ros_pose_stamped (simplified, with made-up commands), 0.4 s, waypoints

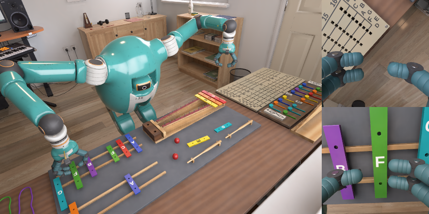R 335 -499 50, 0 1 -100, -9 -100 -1, 31, tips 0 -24 130, 12 24 131, -12 23 130. L 339 469 173, 0 0 -100, -84 -54 0, 28, tips 0 23 129, 12 -22 130, -12 -22 130. Base. Camera 956 -511 662, -66 49 -57, 64 77 -7
right_pose: {position: {x: 0.3345, y: -0.4990, z: 0.0498}, orientation: {x: -0.999, y: 0.048, z: 0.001, w: 0.003}}
right_gripper: {position: 0.0306}
right_thumb: {thumb_x: 0.0000, thumb_y: -0.0243, thumb_z: 0.1295}
right_index: {index_x: 0.0115, index_y: 0.0237, index_z: 0.1305}
right_middle: {middle_x: -0.0115, middle_y: 0.0231, middle_z: 0.1303}
left_pose: {position: {x: 0.3388, y: 0.4692, z: 0.1735}, orientation: {x: -0.876, y: 0.482, z: 0.001, w: 0.001}}
left_gripper: {position: 0.0283}
left_thumb: {thumb_x: 0.0000, thumb_y: 0.0235, thumb_z: 0.1289}
left_index: {index_x: 0.0115, index_y: -0.0222, index_z: 0.1300}
left_middle: {middle_x: -0.0115, middle_y: -0.0217, middle_z: 0.1304}
base: {forward: 0.0000, left: 0.0000, turn_left: 0.000}

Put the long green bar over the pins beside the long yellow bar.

right_pose: {position: {x: 0.3340, y: -0.5074, z: 0.0377}, orientation: {x: -0.999, y: 0.047, z: 0.001, w: 0.001}}
right_gripper: {position: 0.0308}
right_thumb: {thumb_x: 0.0000, thumb_y: -0.0244, thumb_z: 0.1296}
right_index: {index_x: 0.0115, index_y: 0.0238, index_z: 0.1304}
right_middle: {middle_x: -0.0115, middle_y: 0.0232, middle_z: 0.1302}
left_pose: {position: {x: 0.3388, y: 0.4692, z: 0.1734}, orientation: {x: -0.876, y: 0.482, z: 0.001, w: 0.001}}
left_thumb: {thumb_x: 0.0000, thumb_y: 0.0230, thumb_z: 0.1290}
left_index: {index_x: 0.0115, index_y: -0.0217, index_z: 0.1300}
left_middle: {middle_x: -0.0115, middle_y: -0.0218, middle_z: 0.1304}
base: {forward: 0.0000, left: -0.0001, turn_left: 0.000}
